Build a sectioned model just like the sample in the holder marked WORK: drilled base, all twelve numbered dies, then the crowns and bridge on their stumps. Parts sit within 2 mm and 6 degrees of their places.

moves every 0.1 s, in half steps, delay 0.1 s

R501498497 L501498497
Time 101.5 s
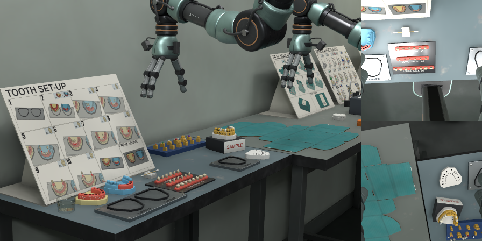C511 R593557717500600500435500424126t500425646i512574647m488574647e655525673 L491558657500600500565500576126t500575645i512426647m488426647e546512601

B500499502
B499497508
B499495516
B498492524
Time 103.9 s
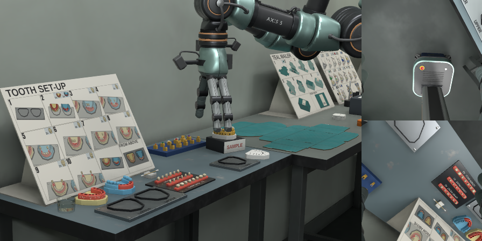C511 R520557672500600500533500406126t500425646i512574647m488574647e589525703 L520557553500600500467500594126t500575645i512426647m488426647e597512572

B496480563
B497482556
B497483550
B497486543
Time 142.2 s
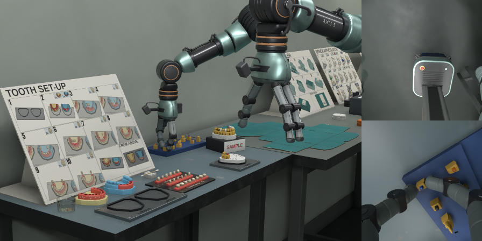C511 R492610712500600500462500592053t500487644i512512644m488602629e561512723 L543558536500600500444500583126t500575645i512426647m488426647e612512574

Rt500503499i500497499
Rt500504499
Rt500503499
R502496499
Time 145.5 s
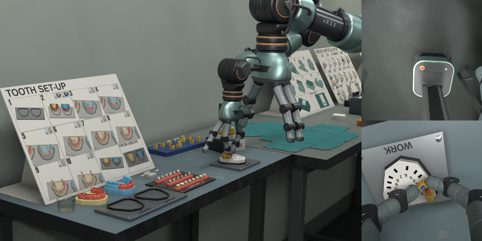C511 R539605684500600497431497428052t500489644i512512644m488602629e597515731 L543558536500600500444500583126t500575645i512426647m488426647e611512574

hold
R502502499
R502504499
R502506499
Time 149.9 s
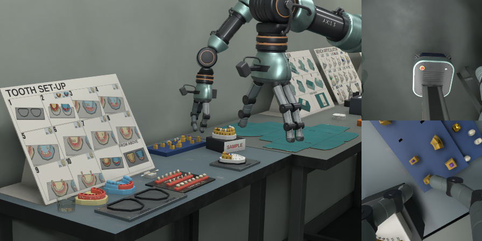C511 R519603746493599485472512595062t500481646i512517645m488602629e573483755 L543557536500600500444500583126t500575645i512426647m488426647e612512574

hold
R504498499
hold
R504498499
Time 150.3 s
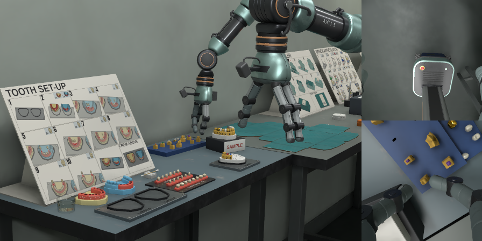C511 R519604747493599486473512596062t500481646i512517645m488602629e573484755 L543558536500600500444500583126t500575645i512426647m488426647e612512574

R502504499
R502514499
R503522501
R502522499
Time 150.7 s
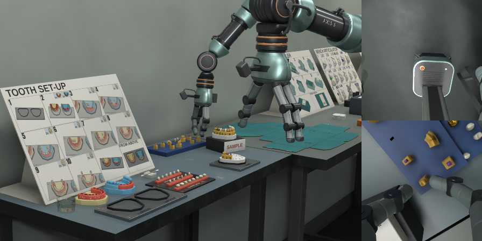C511 R519607747493599486473512596062t500481646i512517645m488602629e575488753 L543558536500600500444500583126t500575645i512426647m488426647e612512574

R504516499
R504510499
R504506500
hold
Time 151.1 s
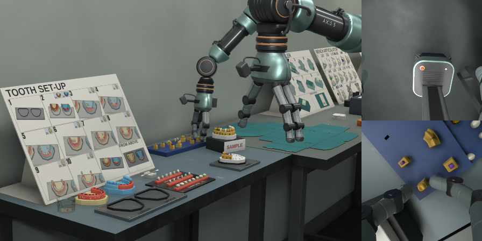C511 R519610747493599486473512596062t500481646i512517645m488602629e576492751 L543558536500600500444500583126t500575645i512426647m488426647e612512574

R502498499
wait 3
Rt500501501i500499501
Rt500503499i500497499
Ri500497499
Rt500504499i500497499
Ri500497499
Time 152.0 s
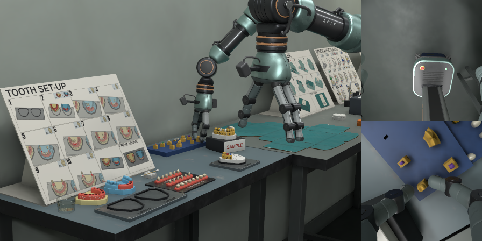C511 R519610747493599486473512596058t500483645i512515645m488602629e576492751 L543558536500600500444500583126t500575645i512426647m488426647e612512574

hold
Rt500503499i500497499
Rt500503499
Rt500503499i500497499
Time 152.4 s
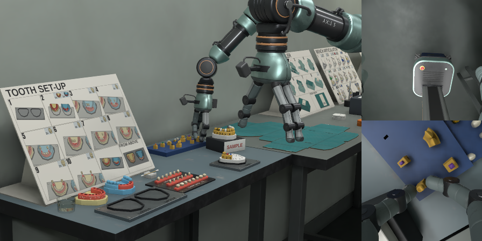C511 R519610747493599486473512596054t500486645i512512644m488602629e576492751 L543558536500600500444500583126t500575645i512426647m488426647e612512574

Rt500503499
Rt500504499
hold
R502494499
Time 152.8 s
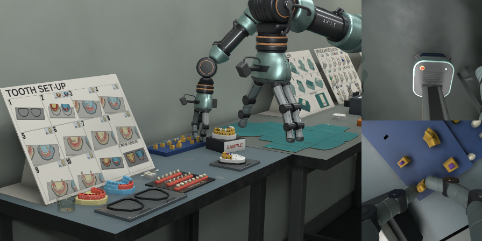C511 R519610747493599486473512596052t500488644i512512644m488602629e576492751 L543558536500600500444500583126t500575645i512426647m488426647e612512574

R502480499
R502464499500498500500t500502499
R506450498500494500500
R507446489498488501500
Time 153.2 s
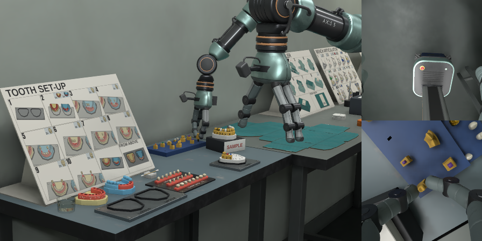C511 R519605747493599486472512595052t500488644i512512644m488602629e573484755 L543558536500600500444500583126t500575645i512426647m488426647e612512574

R514448463500466500500
R524458438500442500500
R530472416500420500500
R536484403499408498500
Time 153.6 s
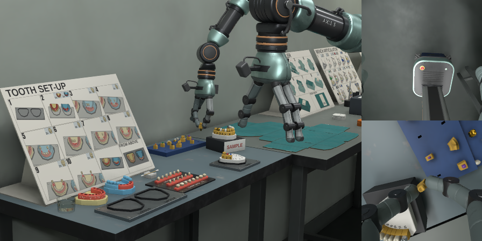C511 R522596737497599484444512582052t500488644i512512644m488602629e566471758 L543558536500600500444500583126t500575645i512426647m488426647e612512574

R536490401499404498500
R539494398500400500500
R538494396500400500500
R537494399500404500500
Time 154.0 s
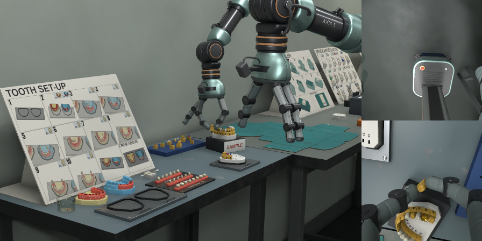C511 R530595716508599487404512526052t500488644i512512644m488602629e572482755 L543558536500600500444500583126t500575645i512426647m488426647e612512574

R535494395500400500500
R535496399500404500500
R534506404500408500500
R531518418502420499500
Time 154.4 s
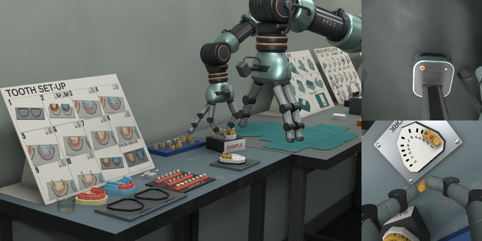C511 R537594695515599495411511456052t500488644i512512644m488602629e584505742 L543558536500600500444500583126t500575645i512426647m488426647e612512574

R523530442502444499500
R515540467500466500500
R510542486500484500500
R505536496
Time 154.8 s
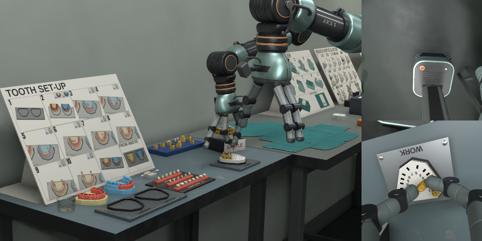C511 R541601684516599501433512427052t500488644i512512644m488602629e592518727 L543558535500600500444500583126t500575645i512426647m488426647e612512574

R502520499
R503506501
hold
hold
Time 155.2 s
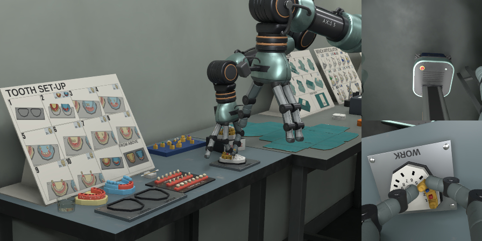C511 R541605684516599502433512426052t500488644i512512644m488602629e592519725 L543558536500600500444500583126t500575645i512426647m488426647e612512574

R500498500497492499500
R498500501493486498500
R498500501
hold
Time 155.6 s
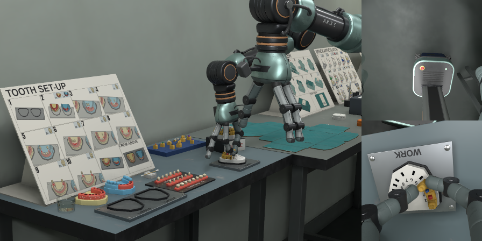C511 R540606684517599500438510422052t500488644i512512644m488602629e591518726 L543558536500600500444500583126t500575645i512426647m488426647e612512574

R502500499500498500500
R502504499
R503506501
R503508501
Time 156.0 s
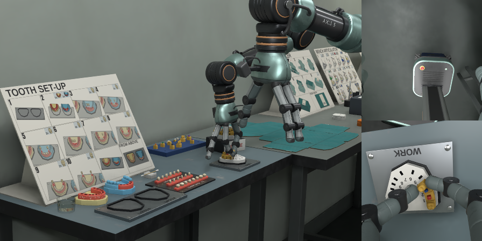C511 R540607684517599500439510422052t500488644i512512644m488602629e591519725 L543558536500600500444500583126t500575645i512426647m488426647e612512574

R502508499
R502506499
hold
hold
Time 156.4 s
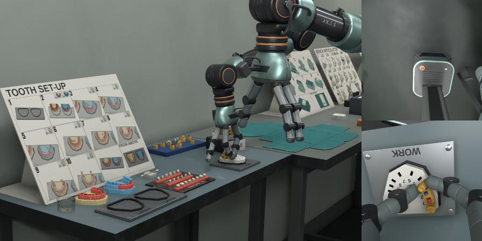C511 R540608684517599500439510422052t500488644i512512644m488602629e591519725 L543558536500600500444500583126t500575645i512426647m488426647e612512574

hold
Rt500499500i500501500
hold
Rt500499500i500501500
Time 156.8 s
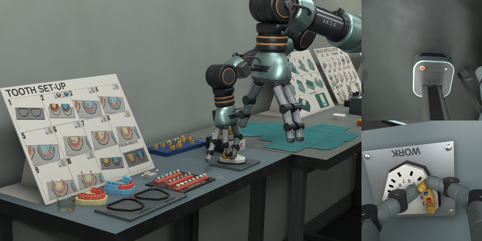C511 R540608684517599500439510422053t500488644i512513644m488602629e591519725 L543558536500600500444500583126t500575645i512426647m488426647e612512574

Rt500499500i500501500
Rt500499500
Ri500501500
Rt500498500
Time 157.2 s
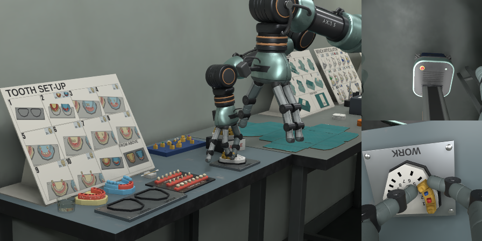C511 R540608684517599500439510422055t500486644i512514645m488602629e591519725 L543558536500600500444500583126t500575645i512426647m488426647e612512574

Ri500503501
Rt500498500
Rt500498501i500501501
Rt500498501
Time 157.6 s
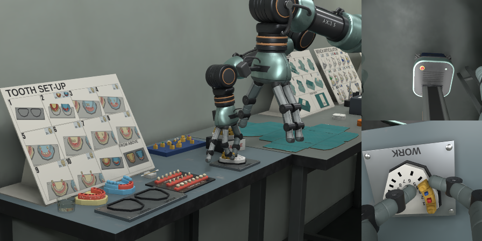C511 R540608684517599500439510422059t500483645i512517646m488602629e591519725 L543558536500600500444500583126t500575645i512426647m488426647e612512574

Ri500500501
R502496499t500498500
R502482499i500501501
R503468501
R503466501
R501470502500504500500
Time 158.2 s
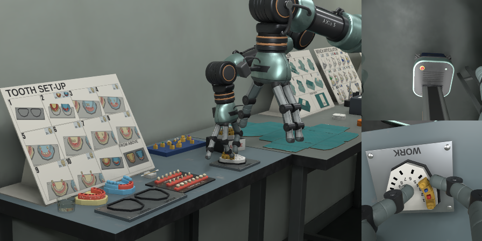C511 R540604684517599500439510422061t500482645i512518647m488602629e591518728 L543558536500600500444500583126t500575645i512426647m488426647e612512574

R491478510500514500500
R478486521501530502500
R455492540501554504500
R437494554502576506500
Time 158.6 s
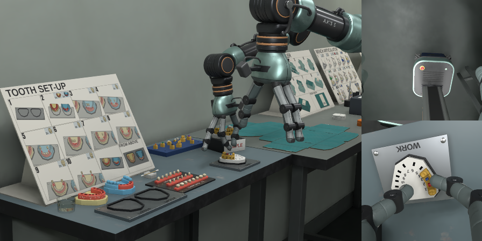C511 R537600687516599497427510432061t500482645i512518647m488602629e586513734 L543558536500600500444500583126t500575645i512426647m488426647e612512574

R426498564503592507500
R421500568504598509500
R419500569505600509500
R418498567507598506500
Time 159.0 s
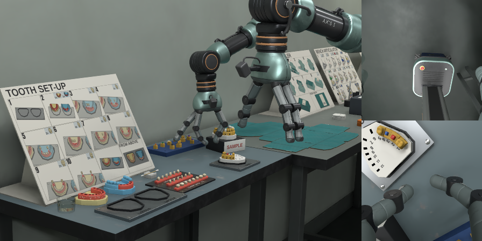C511 R520601701507599492400506493061t500482645i512518647m488602629e575504741 L543557536500600500444500583126t500575645i512426647m488426647e612512574

R420498566508598504500
R422500566508596504500
R421502564510594503500
R428502559509588501500
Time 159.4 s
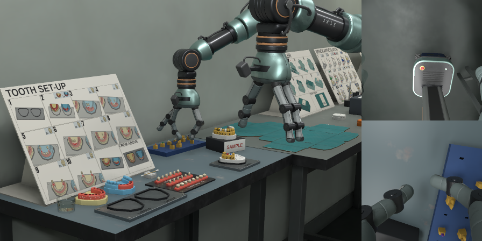C511 R502601715500600495421503561061t500481645i512518647m488602629e566503738 L543558536500600500444500583126t500575645i512426647m488426647e612512574

R443504547506572500500
R456508536504556500500
R476508522504534500500
R493504509503514501500
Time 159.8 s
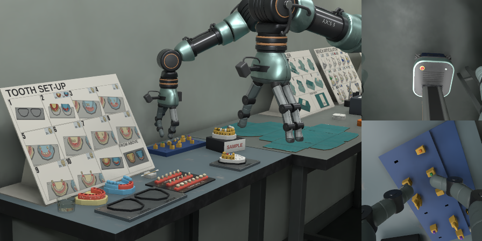C511 R490603725500600499459501591061t500482645i512518647m488602629e559506731 L543558536500600500444500583126t500575645i512426647m488426647e612512574

hold
R502498499500500500500
hold
hold
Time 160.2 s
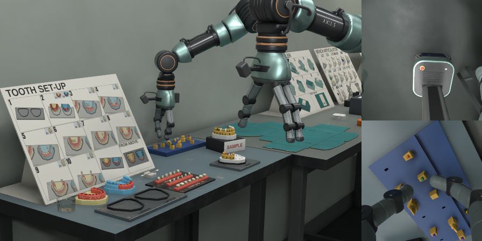C511 R489604725500600500462500592061t500482645i512518647m488602629e558506731 L543557536500600500444500583126t500575645i512426647m488426647e612512574

R504496499
hold
R503502501
R503514501
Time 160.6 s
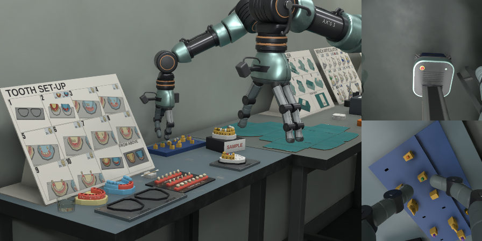C511 R489604725500600500461500592061t500482645i512518647m488602629e558506730 L543558536500600500444500583126t500575645i512426647m488426647e612512574

R502522499
R501522497
R501516497
R504510499
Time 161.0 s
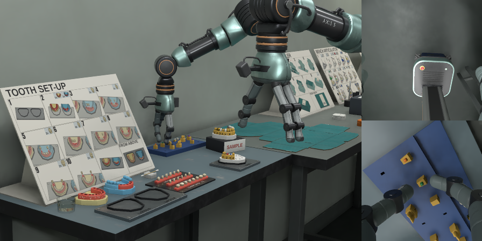C511 R489608725500600500461500592061t500482645i512518647m488602629e557508726 L543558536500600500444500583126t500575645i512426647m488426647e612512574

R504504500
hold
hold
hold
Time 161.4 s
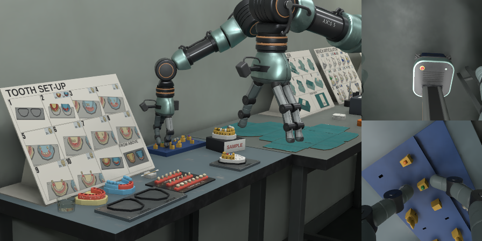C511 R489610725500600500461500592061t500482645i512518647m488602629e557509725 L543557536500600500444500583126t500575645i512426647m488426647e612512574

hold
Rt500502500i500497499
hold
Rt500502500
Rt500502500i500497499
Rt500502500i500497499
Rt500503500i500497499
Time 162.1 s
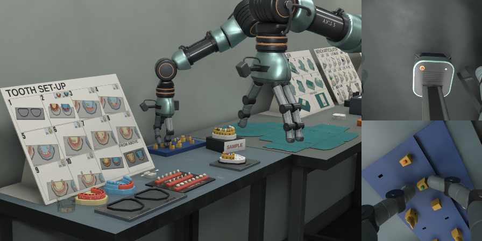C511 R489610725500600500461500592056t500484645i512514645m488602629e557509725 L543557536500600500444500583126t500575645i512426647m488426647e612512574

Rt500503499i500497499
Rt500503499i500497499
Rt500503499
Rt500503499i500497499
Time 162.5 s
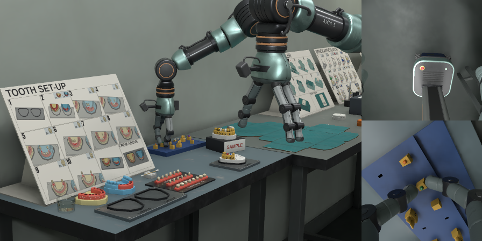C511 R489610725500600500461500592053t500487644i512512645m488602629e557509725 L543558536500600500444500583126t500575645i512426647m488426647e612512574

Rt500503499
Rt500504498
R502494499
R502482499t500503499
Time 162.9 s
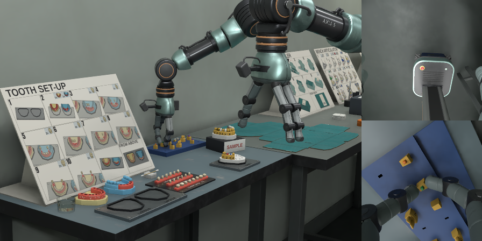C511 R489610725500600500461500592052t500488644i512512645m488602629e557509725 L543558536500600500444500583126t500575645i512426647m488426647e612512574

R503468501
R504462499
R507464497500496500500
R514472491500486500500
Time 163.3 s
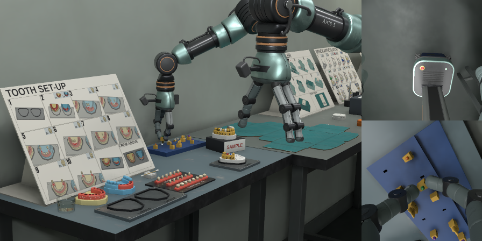C511 R489603725500600500460500592052t500488644i512512645m488602629e559506731 L543557536500600500444500583126t500575645i512426647m488426647e612512574

R525480482500474500500
R543486467500450500500
R560488454500428500500
R573490445500414500500
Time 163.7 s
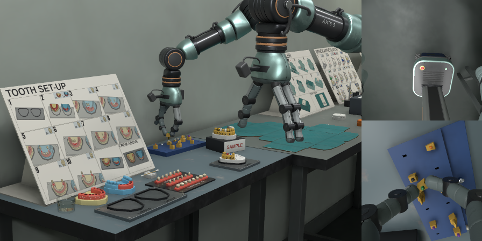C511 R497600719500600500432500573052t500488644i512512645m488602629e565503738 L543558536500600500444500583126t500575645i512426647m488426647e612512574

R577492443500408500500
R579494443499406498500
R578496441499408498500
R578496441499406498500
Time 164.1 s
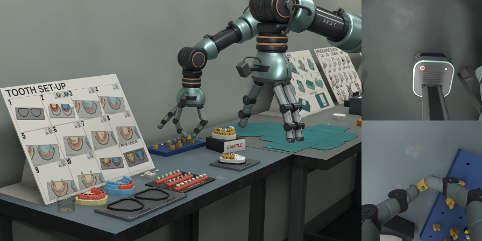C511 R513599706500600500401500513052t500488644i512512645m488602629e575504742 L543557536500600500444500583126t500575645i512426647m488426647e612512574

R578496441499406498500
R578496441499406498500
R579496443500408500500
R577496443500408500500
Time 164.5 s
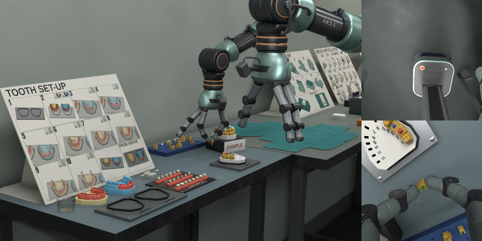C511 R530599694500600500415500447052t500488644i512512645m488602629e587508740 L543558536500600500444500583126t500575645i512426647m488426647e612512574

R571500445502412499500
R558504455502428499500
R543508467500448500500
R525510482499472498500
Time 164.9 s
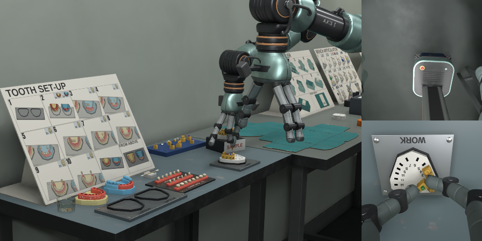C511 R542600684499600501454500411052t500488644i512512645m488602629e599514732 L543558536500600500444500583126t500575645i512426647m488426647e611512574

R511512494499488498500
R502520499
R502528499
R502518499
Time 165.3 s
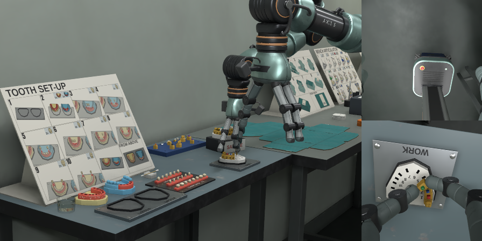C511 R543604683500600500459500409052t500488644i512512645m488602629e601516729 L543558536500600500444500583126t500575645i512426647m488426647e611512574

R503506501
hold
hold
R503498501496500500500
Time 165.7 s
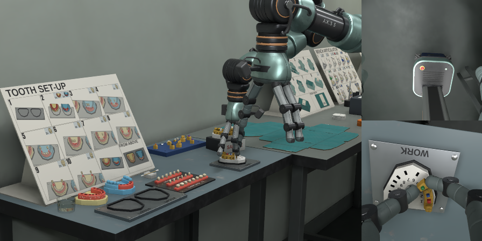C511 R543605683500600500458500409052t500488644i512512645m488602629e601517729 L543558536500600500444500583126t500575645i512426647m488426647e611512574

R500498500491500499500
R500500500
hold
R502502499
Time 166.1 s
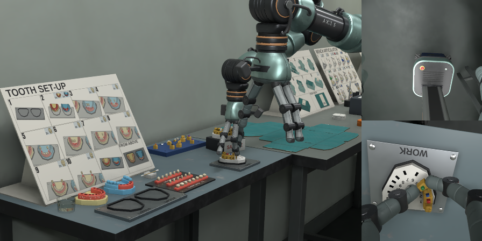C511 R543605684501600496458497409052t500488644i512512645m488602629e600515730 L543558536500600500444500583126t500575645i512426647m488426647e611512574

R502504499
R502506499
R502506499
R503508501
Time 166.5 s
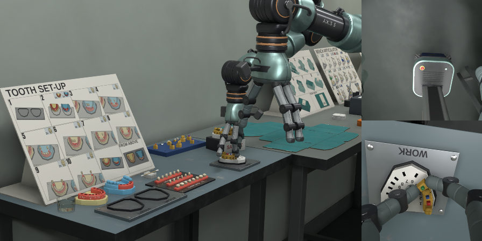C511 R542607683501600496458497409052t500488644i512512645m488602629e600516729 L543558536500600500444500583126t500575645i512426647m488426647e611512574

R503506501
R503504501
hold
hold
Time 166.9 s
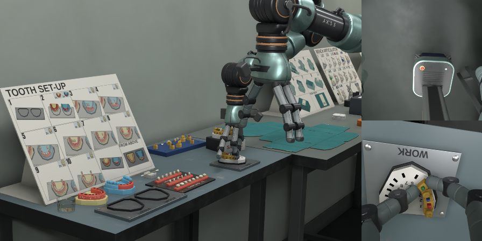C511 R542608683501600496458497409052t500489644i512513645m488602629e600516729 L543558536500600500444500583126t500575645i512426647m488426647e611512574

Rt500499500i500501500
hold
Ri500501500
R502498499t500499500i500501500
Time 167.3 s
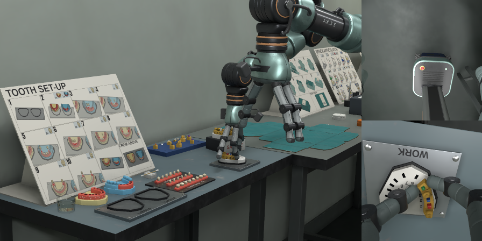C511 R542608684501600496458497409053t500488644i512514645m488602629e600516729 L543558536500600500444500583126t500575645i512426647m488426647e611512574

Rt500499500i500501500
Ri500501500
Rt500498500
Ri500502500
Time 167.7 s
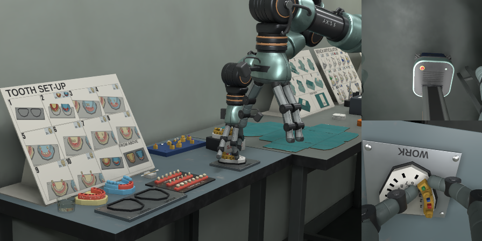C511 R542608683501600496458497409056t500486644i512515645m488602629e600516729 L543558536500600500444500583126t500575645i512426647m488426647e611512574

Rt500498501i500503501
Rt500497501i500502501
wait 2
R503482501t500498500
R503468501
